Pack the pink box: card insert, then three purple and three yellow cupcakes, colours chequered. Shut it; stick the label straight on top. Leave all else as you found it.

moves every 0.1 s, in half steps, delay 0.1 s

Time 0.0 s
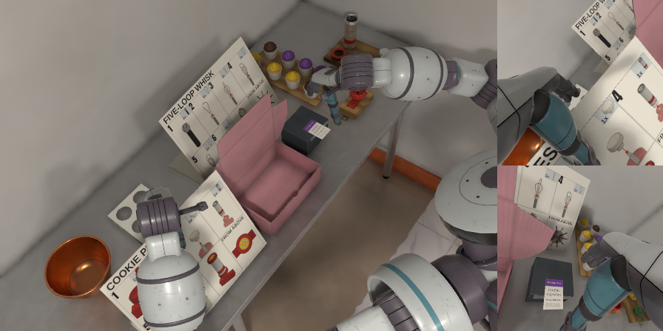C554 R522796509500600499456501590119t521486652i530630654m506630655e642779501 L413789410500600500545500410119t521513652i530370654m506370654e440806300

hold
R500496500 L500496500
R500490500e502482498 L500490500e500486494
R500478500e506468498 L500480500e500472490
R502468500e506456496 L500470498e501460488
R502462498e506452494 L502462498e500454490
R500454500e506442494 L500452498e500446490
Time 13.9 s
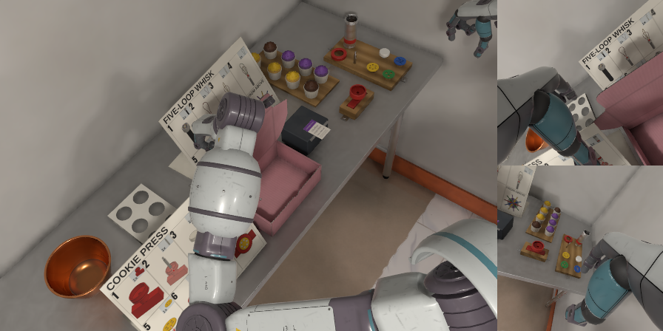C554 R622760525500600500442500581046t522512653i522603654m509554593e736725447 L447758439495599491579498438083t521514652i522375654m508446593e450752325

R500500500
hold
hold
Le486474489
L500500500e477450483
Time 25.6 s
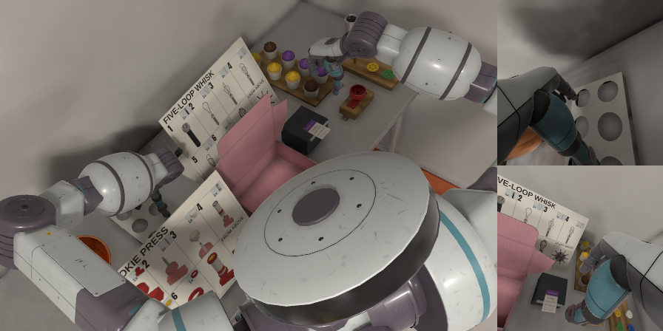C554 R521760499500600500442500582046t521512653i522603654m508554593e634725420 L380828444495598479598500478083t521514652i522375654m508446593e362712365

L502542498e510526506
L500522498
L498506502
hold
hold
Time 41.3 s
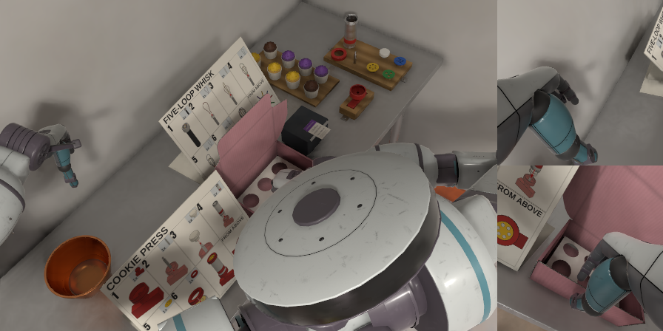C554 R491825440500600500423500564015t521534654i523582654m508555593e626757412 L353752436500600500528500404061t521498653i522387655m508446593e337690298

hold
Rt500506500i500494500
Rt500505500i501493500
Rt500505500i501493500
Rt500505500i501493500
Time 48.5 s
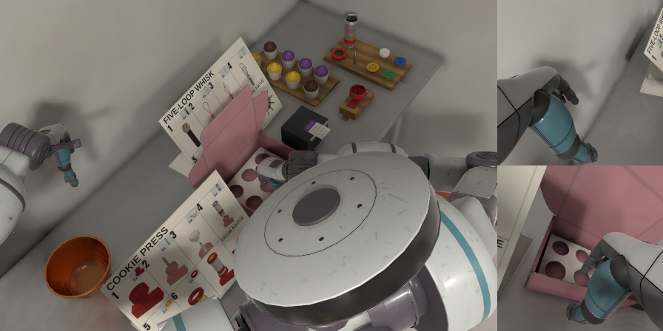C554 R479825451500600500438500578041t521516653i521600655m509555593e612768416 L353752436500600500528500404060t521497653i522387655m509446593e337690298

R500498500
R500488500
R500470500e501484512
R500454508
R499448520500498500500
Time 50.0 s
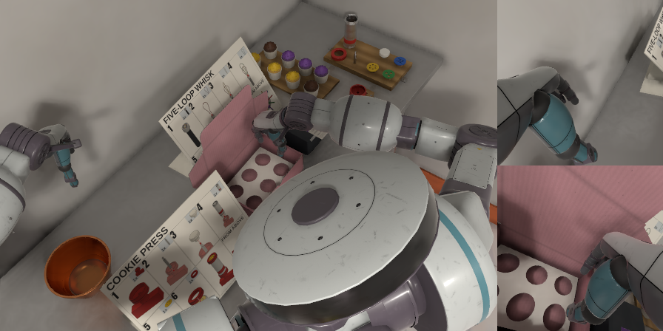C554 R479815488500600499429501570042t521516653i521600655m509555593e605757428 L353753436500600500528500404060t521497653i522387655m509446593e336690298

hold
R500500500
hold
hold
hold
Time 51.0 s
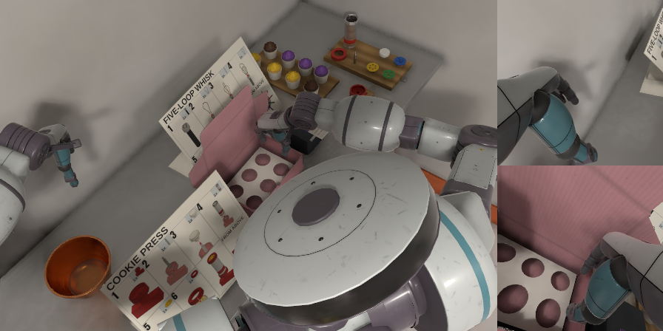C554 R481821491500600500424500565042t521516653i521600655m509555593e606758427 L353752436500600500528500404060t521497653i522387655m509446593e336690298

R517522521
R525504529500500500500
R527500529
R526500533
R526500533
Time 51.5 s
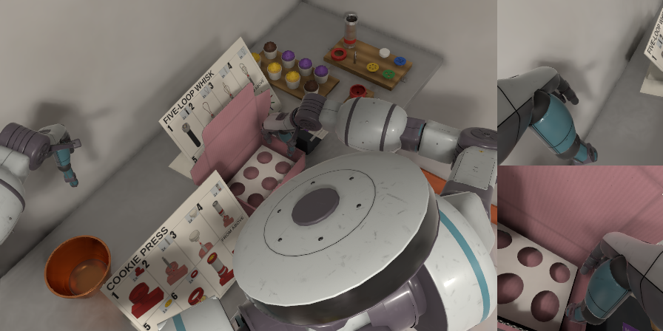C554 R486827496500600500424500565042t521516653i521600655m509555593e607758426 L353752436500600500528500404060t521497653i522387655m509446593e336690298

R525502531
R523500527
R513500517
hold
hold
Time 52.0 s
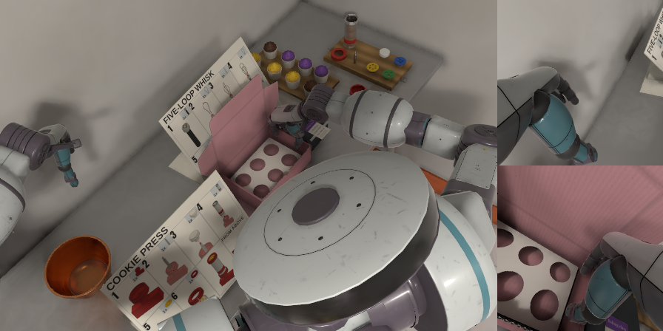C554 R492827503500600500424500565042t521516653i521600655m509555593e608756427 L353752436500600500528500404060t521497653i522387655m509446593e336690298

hold
R497492484t500497500i500502500 Lt500497500i500503500
R493482468i500503500 Lt500494500i500506500
R488460455e518482499 Lt500491500i500509500
R484442451 Lt500489500i500511500
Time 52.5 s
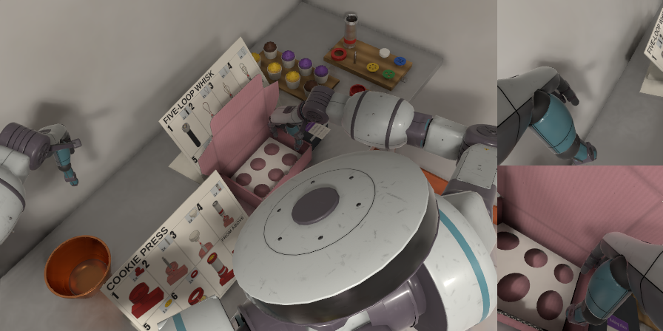C554 R491825499500600500424500565045t521513653i521603655m509555593e609756426 L353753436500600500528500404054t522493653i522391655m509446593e336690298

R479432445500496500500 Lt499500500i499500500
R475438439500490500500 Lt500497500i500503500m500500498
R467446426498480500500 Lt500501500m500499500
R462454416498474500500 Lt500497500i500504500m500499500
R462464416498470500500 Lt500496500i500504500m500500501
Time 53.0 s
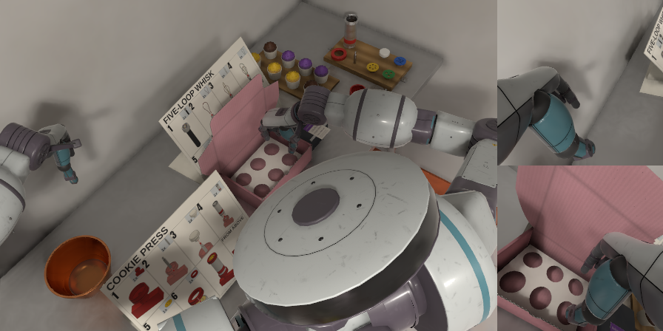C554 R485810483500600501419500558046t521513653i521603655m509555593e613751426 L353752436500600500528500404045t521488653i522399655m509445592e336690298

R466470422498472500500
R475478441498478500500 Lt500496500
R482484461498484500500 Li500504500m500500499
R489492481 Lt500500499i500501500m500501500
Lt500499500i500501500m500501500
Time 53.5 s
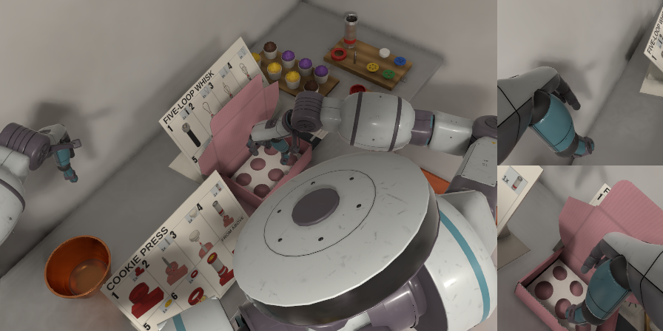C554 R478804468500600500409500542046t521513653i521603655m509555593e612750427 L353752436500600500528500404038t521483653i521403655m509445593e336690298

Li500498500m500500501
hold
Lm500499500
R500500498
B501497500
B503494500
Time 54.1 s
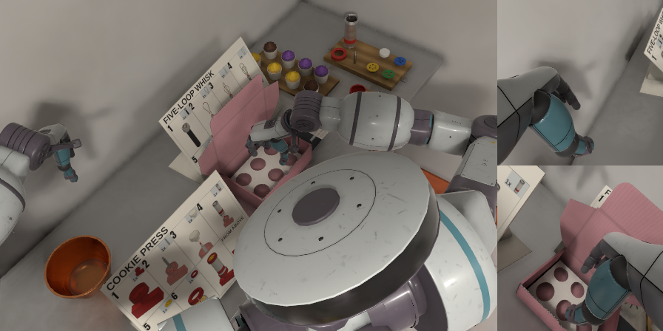C554 R477803468500600500409500541046t521513653i521603655m509555593e612750428 L353752436500600500528500404038t521482653i521402655m509445593e336690298

B505490500
B506488500
B507484500
B508481500
B510478500
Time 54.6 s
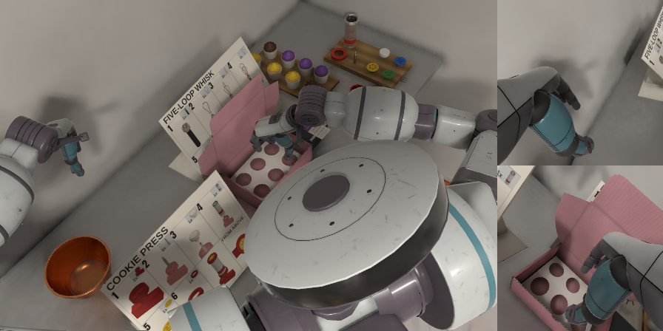C554 R481804472500600500409500541046t521513653i521603655m509555593e615750432 L357753440500600500528500404038t521482653i521402655m509445593e340690302

B511476500
B512473500
B514471500
B515468500
B516466500
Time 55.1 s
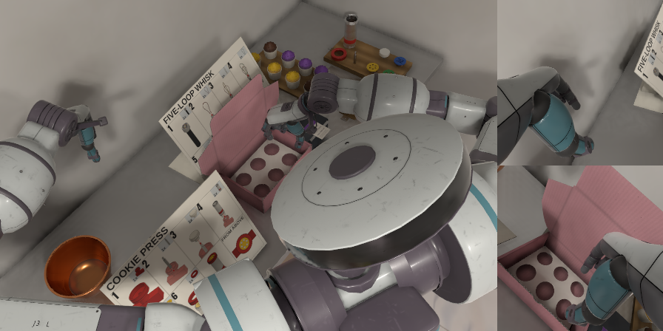C554 R491803484500600500409500541046t521513653i521603655m509555593e624750442 L366752452500600500528500404038t521482653i521402655m509445593e349690313

B516464500
B517463500
B518461500
B519459500
B519458499
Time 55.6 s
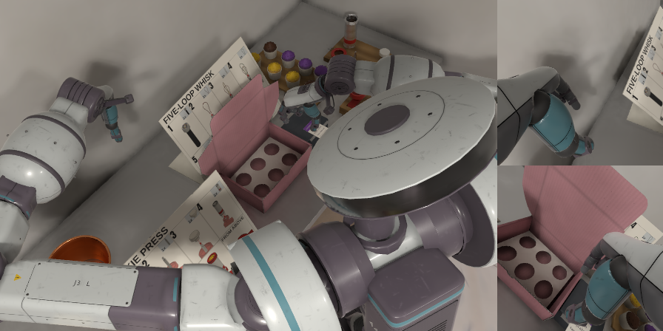C554 R504803500500600500409500541046t521513653i521603655m509555593e637750458 L379752468500600500528500404038t521482653i521402655m509445593e361690328

B519458499
B519458500
B520457500
B520457500
B520457500
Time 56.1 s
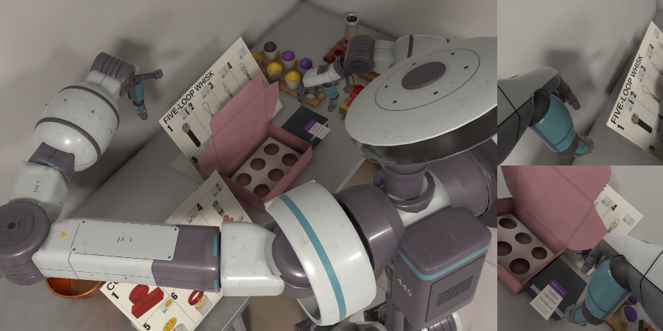C554 R519803518500600500409500541046t521513653i521603655m509555593e652750476 L394752486500600500528500404038t521482653i521402655m509445593e376690346

B519458500
B519458500
B518459500
B518461500
R500500500 B517463500
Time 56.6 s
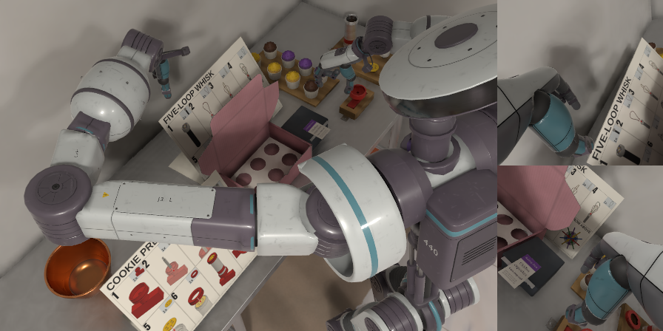C554 R533803536500600500409500541046t521513653i521603655m509555593e666750494 L409752504500600500528500404038t521482653i521402655m509445593e391690365

B517464500
B516466500
B515468500
B513470499
B512472500
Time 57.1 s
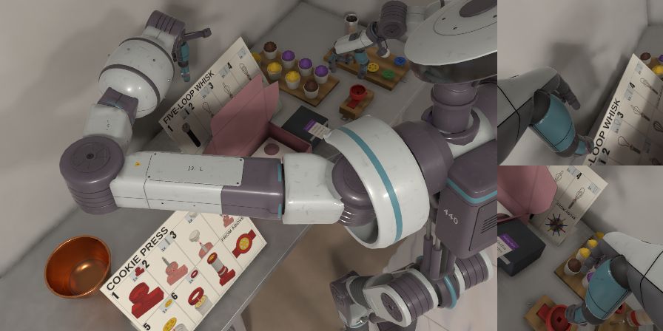C554 R545804551500600500409500541046t521513653i521603655m509555593e679750509 L421753519500600500528500404038t521482653i521402655m509445593e403690380

B511475500
B510478500
B509481500
B508484500
B506488500
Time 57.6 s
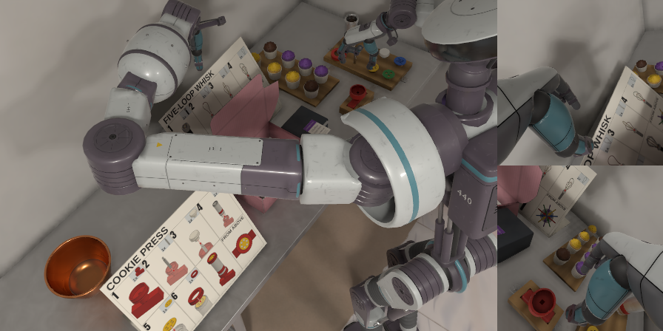C554 R554804560500600500409500541046t521513653i521603655m509555593e687750519 L429752529500600500528500404038t521482653i521402655m509445593e412690390

B504491500
B503494500
hold
hold
hold
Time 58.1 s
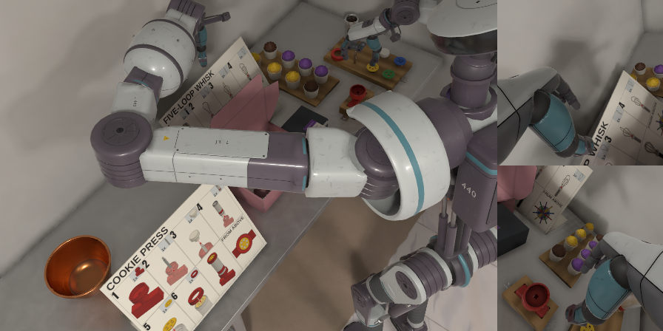C554 R556803563500600500409500541046t521513653i521603655m509555593e690750523 L432752532500600500528500404038t521482653i521402655m509445593e415690394

hold
hold
hold
R482504505500498500500 Lt500499500i500501500
R459508510500494500500 Lt500495500i500505500
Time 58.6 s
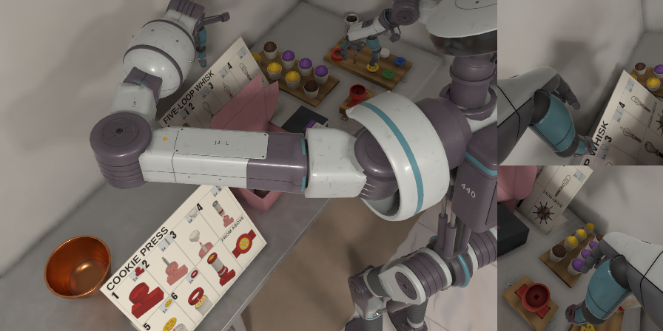C554 R556803563500600500409500541046t521513653i521603655m509555593e690750523 L432752532500600500528500404038t521482653i521402655m509445593e414690394

R433514517500490500500 Lt500492500i500508500
R419516522500488500500 Lt500489500i501511500
R405518526500488500500 Lt500489500i501511500
R401518527502486500500 Lt500499500i500503500
R397518527502486500500 Lt500496499i500505499m500500497
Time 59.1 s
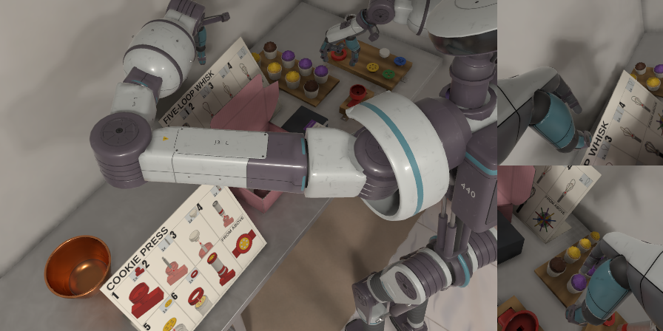C554 R537807568500600499406500533046t521513653i521603655m509555593e674756529 L431752532500600500528500404020t521470654i522414655m509445593e414690394

R399520527502486500500 Lt500499500i500503500m500501500
R397520527502486500500 Lt500496500
R399520527502486500500 Lt500499500i500501500m500500501
R407516526502488502500 Lt500495499i501505499m500500498
R419516522502490502500e415498512 Lt500499500i500501500m500499500
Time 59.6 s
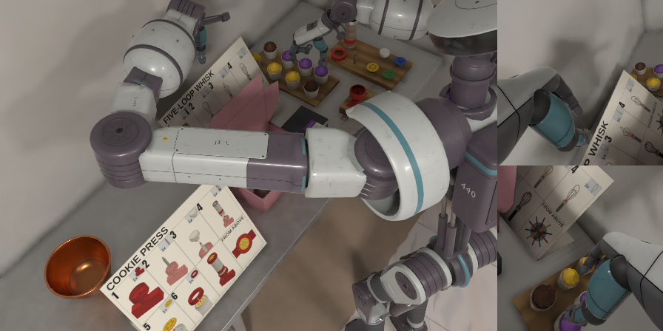C554 R512812575501600500402501520046t521513653i521603655m509555593e647760535 L431752532500600500528500404016t522468653i523417655m509446592e414690394

R439512517502492502500 Lt500497499i500504499m500500499
R457508512502494500500 Lt500501500i500498500m500500502
R480506507 Li500498500
hold
hold
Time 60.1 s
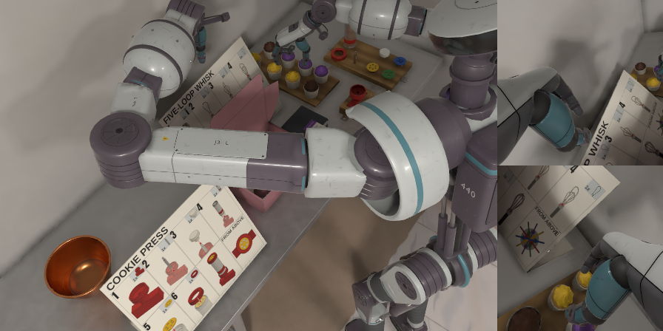C554 R499815578501600500401501515046t521513653i521603655m509555593e631760537 L431752532500600500528500404014t522466653i523418654m509446593e414690394

hold
R502522496
R504544492
R506566490
R504566496
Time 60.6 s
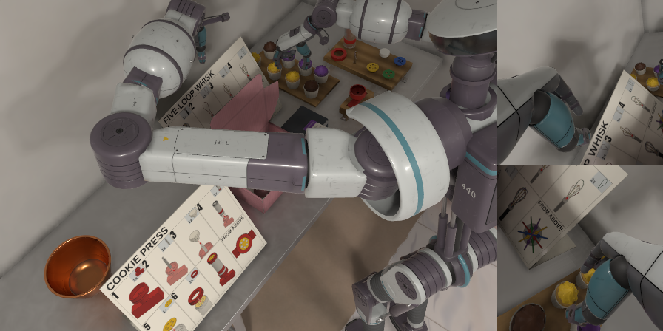C554 R500821577501600500401501515046t521513653i521603655m509555593e632762536 L431753532500600500528500404014t522467653i523418654m509446593e414690394

R502560498
R500546498
R500524500
hold
hold
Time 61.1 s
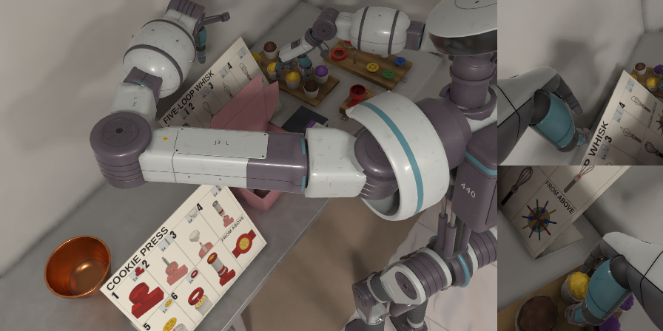C554 R501832577500600500401500515046t521513653i521603655m509555593e631767533 L431752532500600500528500404014t522467653i523418654m509446593e414690394

hold
Rt500505500i500497500
Rt500506500i500495500
hold
Rt500505500i500495500
Ri500495500
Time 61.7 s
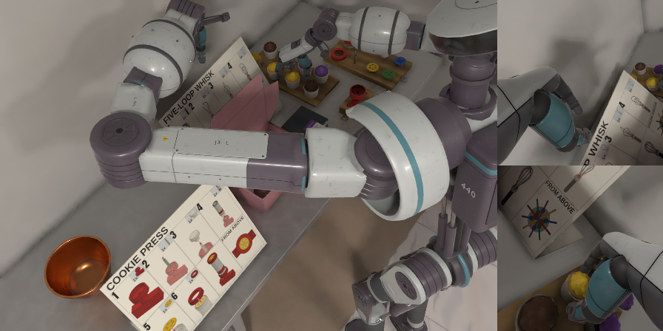C554 R501832577500600500401500515038t521518653i521599655m509555593e631767532 L431752532500600500528500404014t522467653i523418654m509446593e414690394

Rt500503500i500495500
Rt500503500i501494500
Rt500503500i501494500
Rt500503500i501494500
Rt501500500i500498500
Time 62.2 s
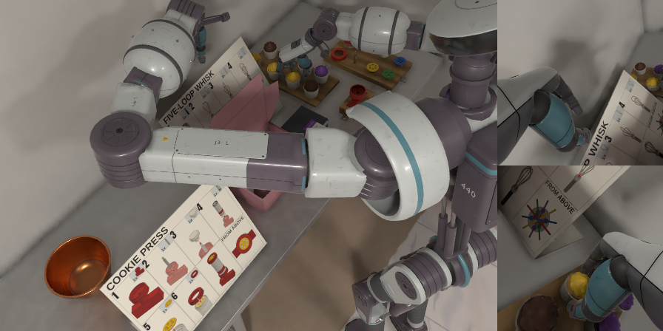C554 R501832577500600500401500515031t521522653i522592655m509555593e631767532 L431752532500600500528500404014t522467653i523418654m509446593e414690394

Rt501502500m500500498
Rm500500497
R500488500t500504500i500497500m500500496
R500466500
R504438498i501496499m500500498
